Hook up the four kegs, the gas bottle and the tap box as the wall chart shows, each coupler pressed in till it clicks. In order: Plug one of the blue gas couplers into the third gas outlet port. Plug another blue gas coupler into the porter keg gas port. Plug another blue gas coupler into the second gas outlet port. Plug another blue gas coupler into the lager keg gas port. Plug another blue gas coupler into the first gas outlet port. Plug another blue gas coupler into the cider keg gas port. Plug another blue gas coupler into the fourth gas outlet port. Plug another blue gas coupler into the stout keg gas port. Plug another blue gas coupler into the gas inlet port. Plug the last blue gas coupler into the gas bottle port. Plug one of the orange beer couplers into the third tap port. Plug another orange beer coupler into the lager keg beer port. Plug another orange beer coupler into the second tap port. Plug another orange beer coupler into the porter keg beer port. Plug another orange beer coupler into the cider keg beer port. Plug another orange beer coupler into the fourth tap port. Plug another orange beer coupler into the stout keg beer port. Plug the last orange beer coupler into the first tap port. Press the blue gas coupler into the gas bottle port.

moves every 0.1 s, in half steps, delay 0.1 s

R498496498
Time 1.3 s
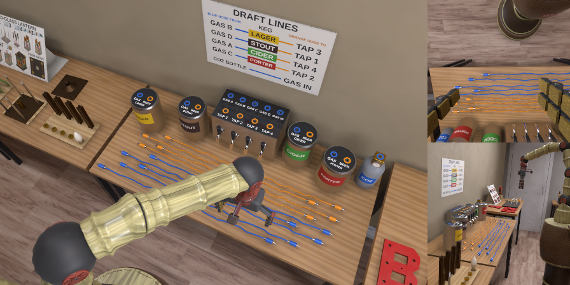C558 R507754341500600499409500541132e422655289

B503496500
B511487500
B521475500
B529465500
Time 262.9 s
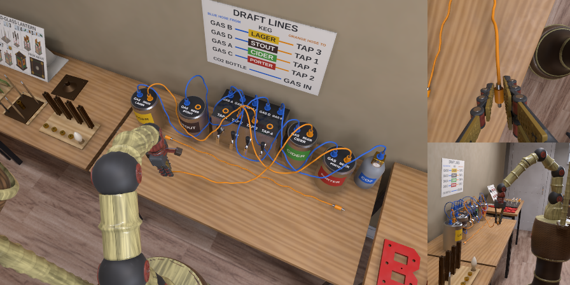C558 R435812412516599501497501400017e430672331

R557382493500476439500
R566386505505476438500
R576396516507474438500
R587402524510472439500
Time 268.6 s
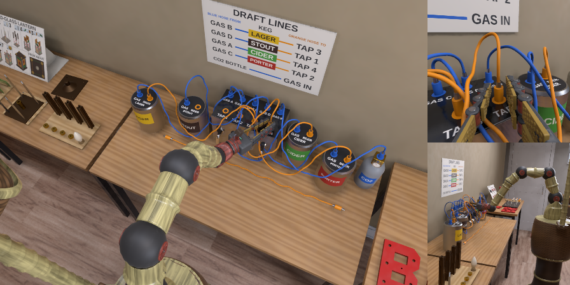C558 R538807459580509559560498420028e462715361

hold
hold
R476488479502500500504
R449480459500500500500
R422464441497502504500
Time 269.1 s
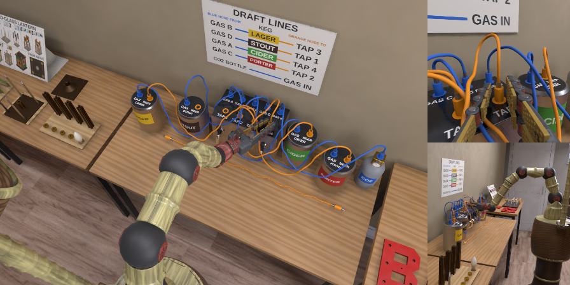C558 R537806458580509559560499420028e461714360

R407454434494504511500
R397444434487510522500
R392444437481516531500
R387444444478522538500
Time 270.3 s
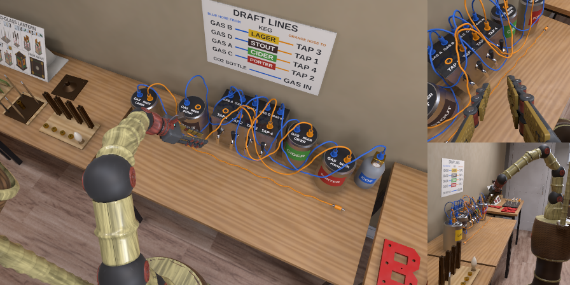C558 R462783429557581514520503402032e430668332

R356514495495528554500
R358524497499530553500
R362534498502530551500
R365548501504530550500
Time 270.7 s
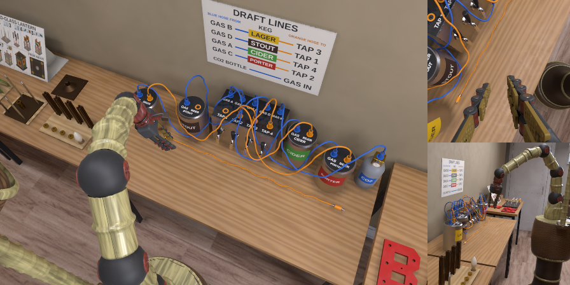C558 R436787429530595504501504400032e428668335

R373562503505530546500
R387580503508530538500
R401594504510528533500
R423612509508526522500
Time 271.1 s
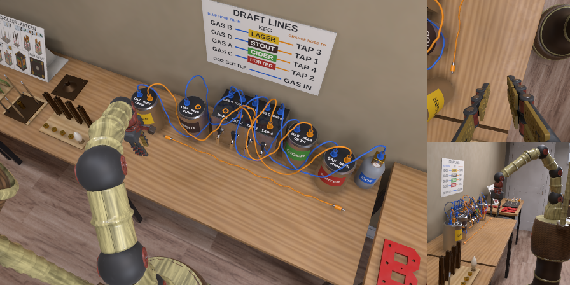C558 R406802430499600506475505403032e424674342

R444620523505524513500
R473622543503520507500
R499616563501516504500
R522596584502512502500
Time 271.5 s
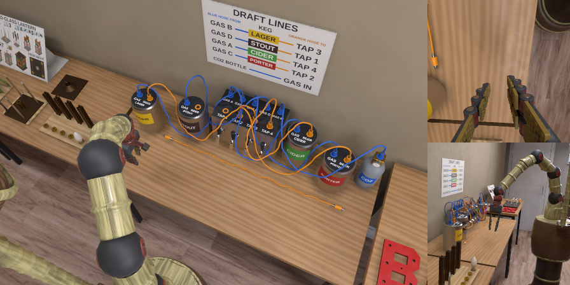C558 R397824435493599509461505408032e420684353

R539578600
R551554612
R558540618
R558524618
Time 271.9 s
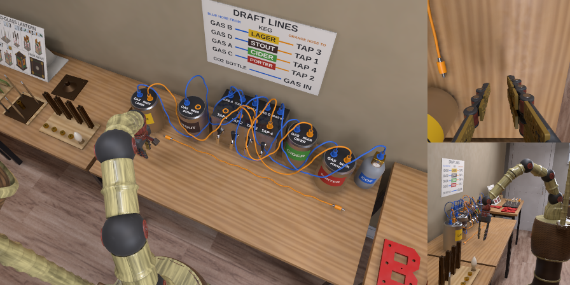C558 R403842455492599508456504410032e421703372

R555514609
R547504591
R537500567
R521498537
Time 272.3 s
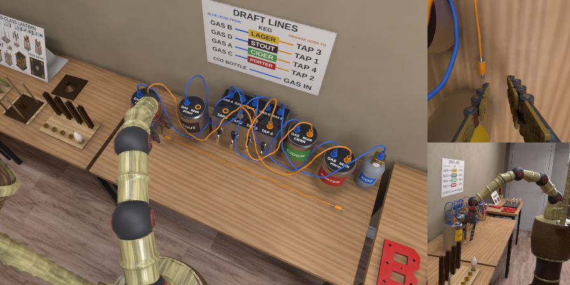C558 R414846478492599508456504410032e427719384

R508496512
hold
hold
R518512493496502497500
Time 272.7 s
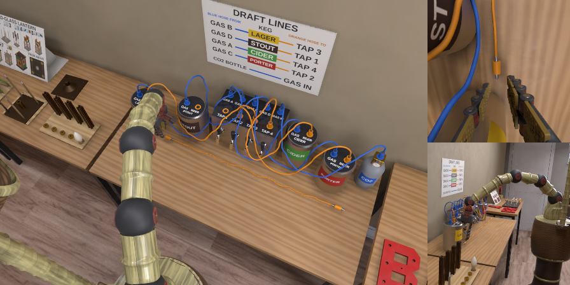C558 R417846483492599509456505410032e428722387

R535526491491502494500
R541536488489502494500
R535534487491502494500
R525528487
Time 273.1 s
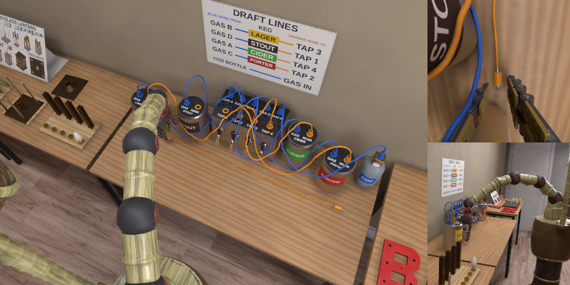C558 R423852482496600503455501411032e430728389

R517522489
R510512492
R506506493
hold
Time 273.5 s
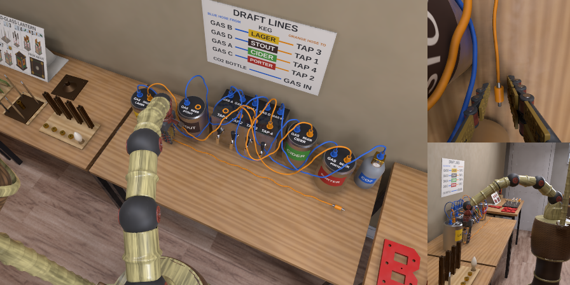C558 R426857481497600502454500411032e431730390

hold
R500496498500500500468
hold
hold
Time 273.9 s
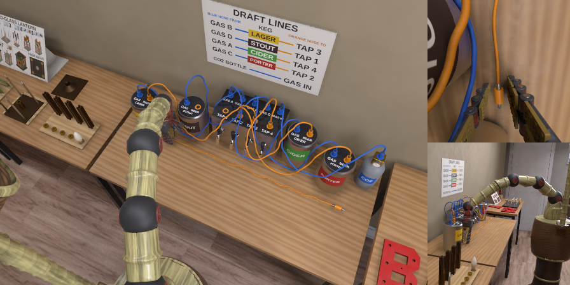C558 R426857480497600502454500411032e431730390

hold
hold
hold
hold
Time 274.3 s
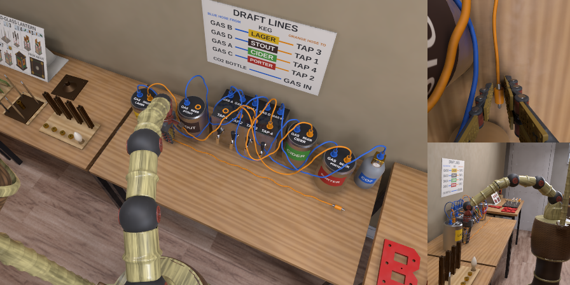C558 R426857481497600502454500411017e431731390

hold
hold
hold
R495468485
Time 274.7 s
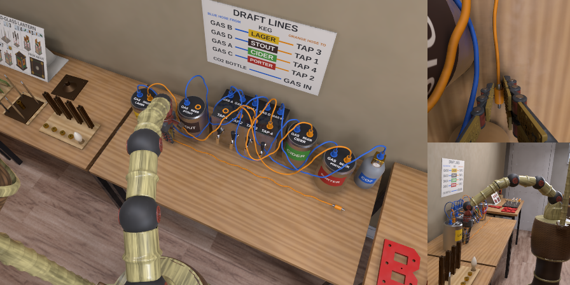C558 R426857481497600502454500411017e431731390

R486440467
R470424435
R456430403
R448438385
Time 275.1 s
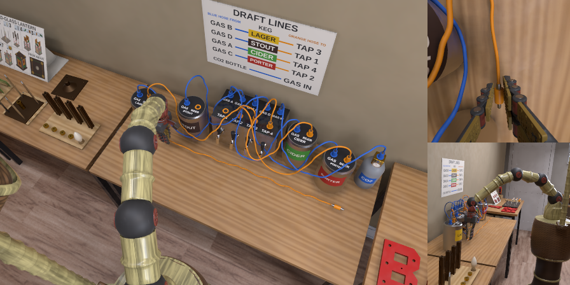C558 R420845468497600503454502411017e428713381

R445442379
R445442379495496495500
R451434382492490488500
R459416392486480479500
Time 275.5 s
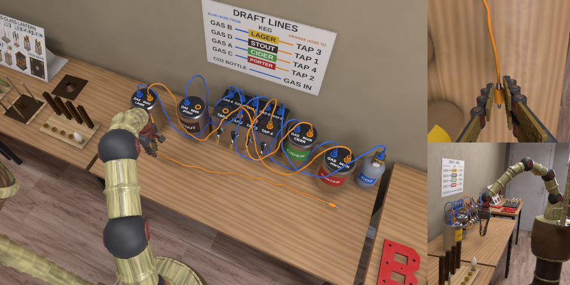C558 R410835446499600503456502410017e424697368

R468398406484472468500
R482384429482464458500
R495380452484460450500
R509382475488460447500
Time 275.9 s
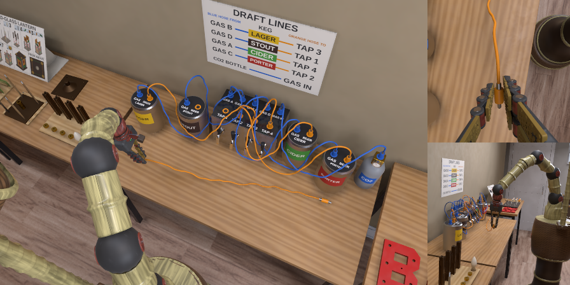C558 R405810428528596496482501402017e413681350

R518386491493458445500
R526392503497458444500
R530396514503458445500
R538404524507458446500
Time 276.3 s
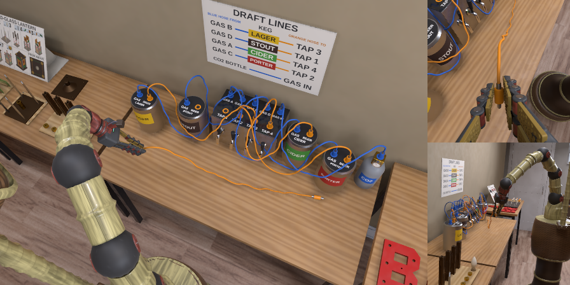C558 R410788428561579508513501401017e407677343

R544412534511456447500
R550422543515456448500
R555428552521456449500
R559434561524456452500
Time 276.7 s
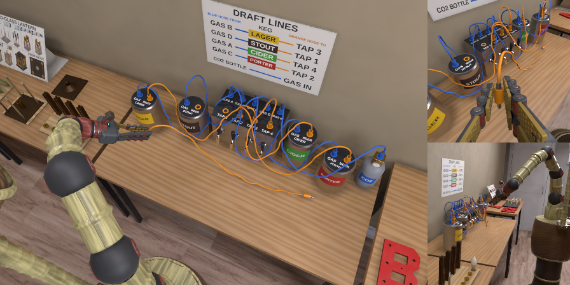C558 R418774436577555533540500408017e407675338

R566442569528454455500
R574450578531452457500
R580460588532452462500
R584474597529454469500
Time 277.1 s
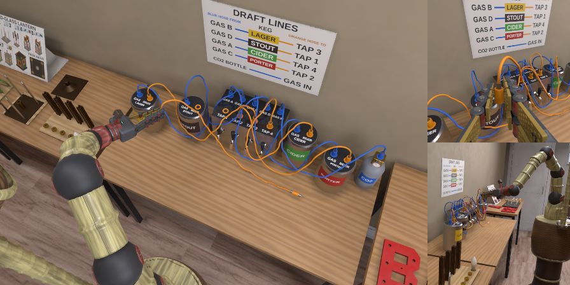C558 R433763451573521565567499426017e412675336

R587492604525460479500
R585524601515472487500
R577556593505486495500
R557592571502494498500
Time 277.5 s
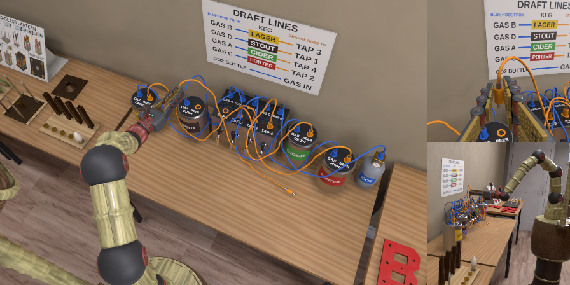C558 R450765473557503582582498443017e422682346

R536614546
R520620520
R513606509
R513576509
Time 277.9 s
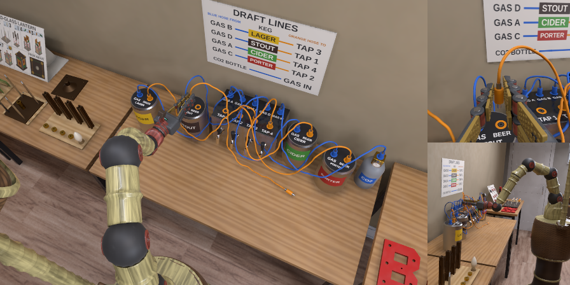C558 R457788482556502583583499445017e425699363

R517548516
R521520525
R521506527
R515498517
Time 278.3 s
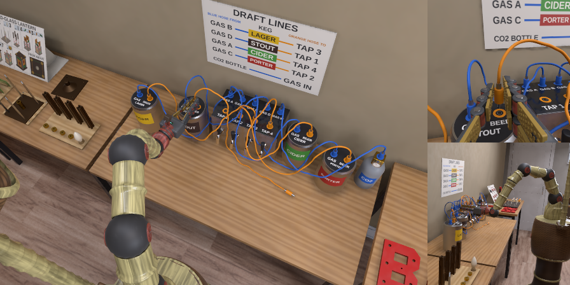C558 R460798487555502583583499445017e427709371

hold
hold
hold
hold
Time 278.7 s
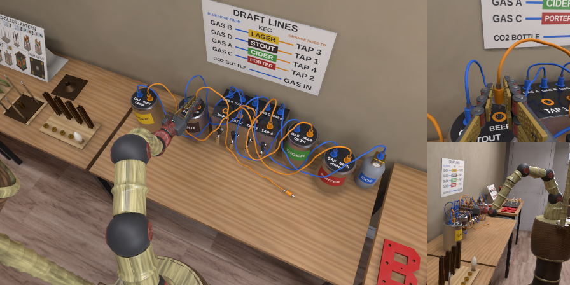C558 R461798488555502583583499445017e428710372

hold
hold
hold
hold
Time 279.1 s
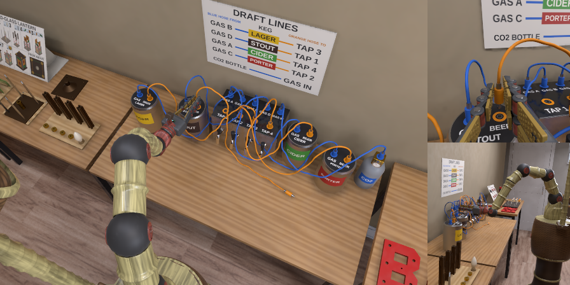C558 R462798488555502583583499445017e428710372

R501496496
R501504496498500500500
R499510496
R498512498498500500500
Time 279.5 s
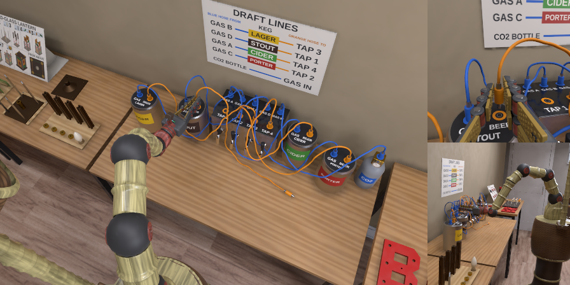C558 R461799488555503583583498445017e428710372

R498512498
R501512496
R503512496
R503512496
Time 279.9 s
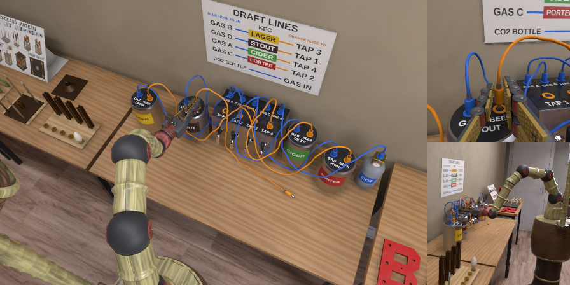C558 R461803488555503583583498445017e427712373

R501514496
R499520494498500502500
R500528492495500503500
R500532490493500503500
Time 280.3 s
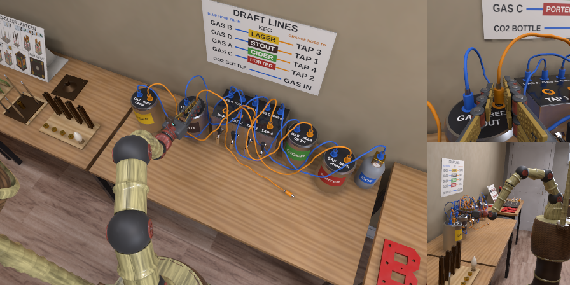C558 R461805488556503583583498444017e427715374

R500536490
R500530490493500503500
R500524490
R501512494495500503500
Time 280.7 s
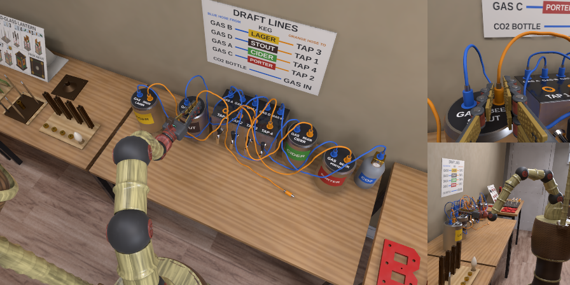C558 R461806488556502583583498444017e427716375

R501500496498500502500
R501498496
hold
hold
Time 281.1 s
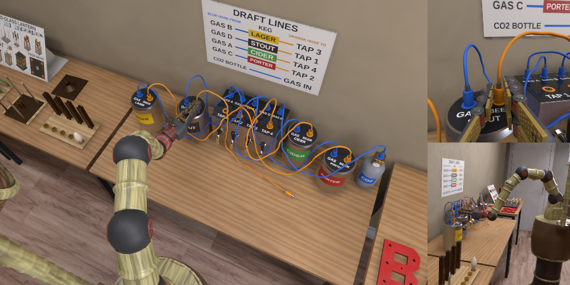C558 R461806488556503583583498444017e427716375

hold
R501498496500500500511
hold
hold
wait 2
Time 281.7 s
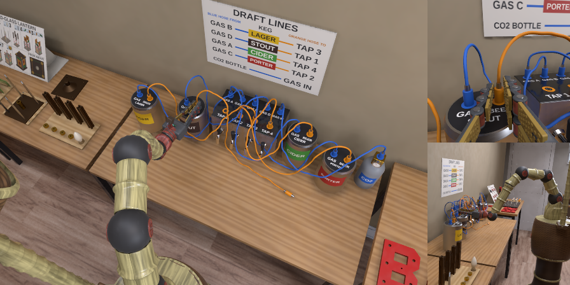C558 R461807488556503583583497444023e427715375

hold
hold
hold
hold
R483488472502500500504
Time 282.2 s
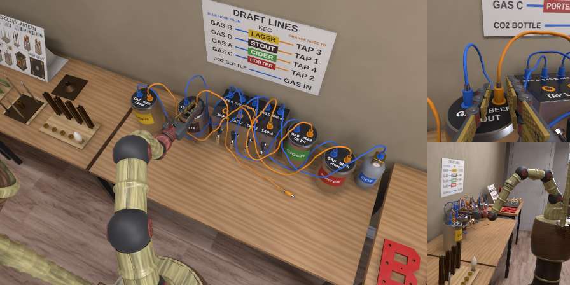C558 R461807488556503583583497444028e427715375

R466478444500500502500
R452462415495506505500
R451448400490518510500
R464446397482538517500
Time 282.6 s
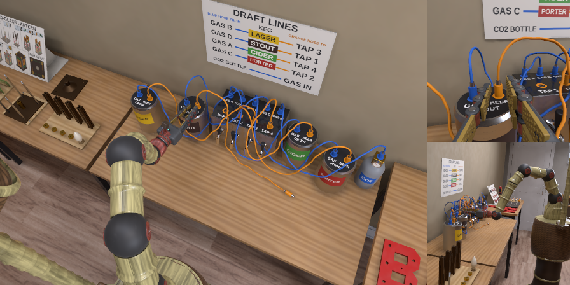C558 R455803478557505582582498443028e423708369

R479450402477554522500
R492456409476566528500
R506460409479574532500
R518464410483578535500
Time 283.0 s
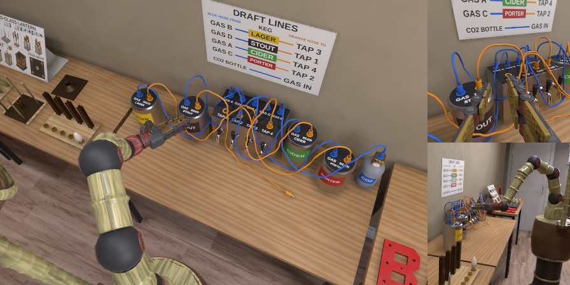C558 R450793457578525557559499419032e414692357

R529466410488582538500
R539470410494584542500
R547474412498584540500
R556478414504584540500
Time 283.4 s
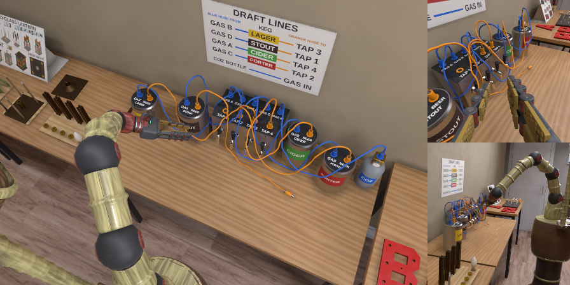C558 R456787439586551505506500400032e417685356

R564484415509584537500
R572486417516584534500
R578488416518584532500
R584490417523584529500
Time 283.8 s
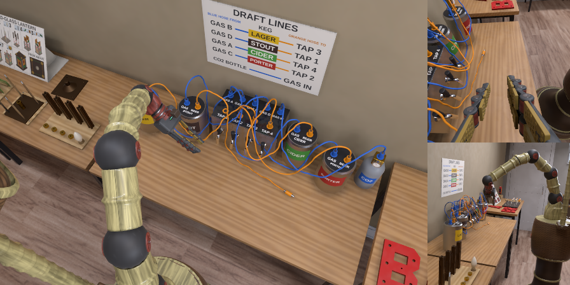C558 R468784422560572465449501414032e432681355

R590496418528584524500
R592498421529584518500
R596500422530584512500
R597506424531584506500
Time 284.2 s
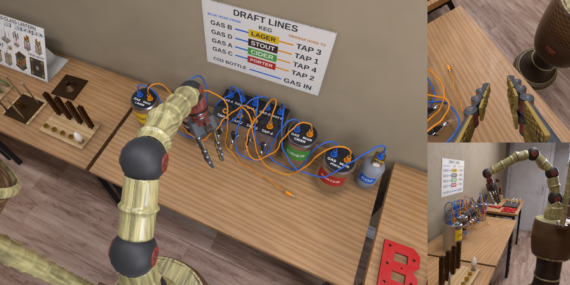C558 R487784405520588456409500459032e450674345

R599510426532582502500
R601512427531582496500
R603516427530582492500
R602522429529582488500
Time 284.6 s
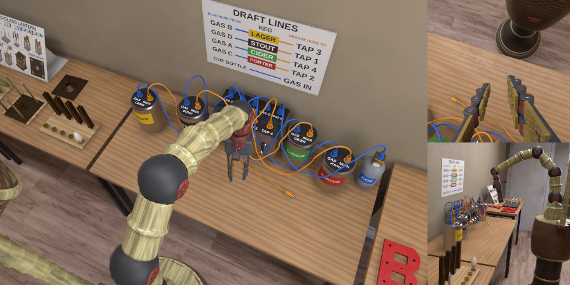C558 R507786390495596474402500519032e462669329

R602528431526584485500
R600534433520584482500
R599540435517584479500
R594550438511584476500
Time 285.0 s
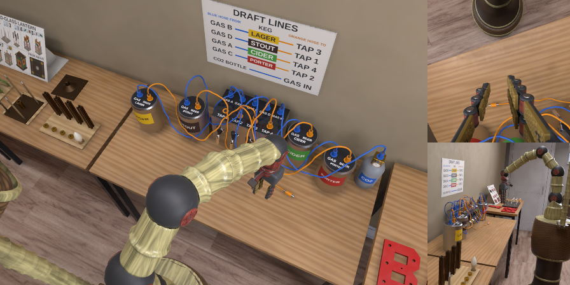C558 R529793375495600496431499573032e467668317

R590558441507586475500
R582570447504586478500
R577582454501586484500
R574596468498584489500
